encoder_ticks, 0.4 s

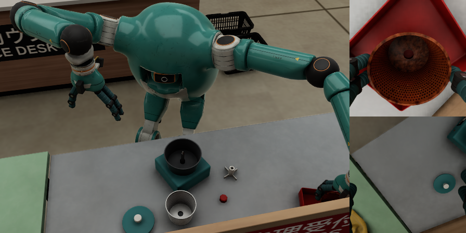R joints 154 59 -88 89 123 -100 -25, 493 -92 1030, 0 0 -100, 0 100 0, 126, tips 0 -75 146, 12 74 147, -12 74 147. L joints 124 101 -114 60 -64 76 33, 479 657 787, 0 0 -100, 59 81 0, 92, tips 0 58 146, 12 -52 147, -12 -51 147. Torso joints 309. Base. Camera 1041 297 1696, -65 -18 -74, -26 96 0
3799,2714,1044,3063,3444,913,1759,126,0,-75,146,12,74,147,-12,74,147,3459,3197,746,2734,1319,2913,2428,92,0,58,146,12,-52,147,-12,-51,147,309,0,0,2048

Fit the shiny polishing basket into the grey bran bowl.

3799,2714,1044,3063,3444,913,1759,126,0,-75,146,12,74,147,-12,74,147,3492,3209,768,2740,1287,2956,2449,113,0,66,146,12,-64,147,-12,-64,147,309,0,0,2048
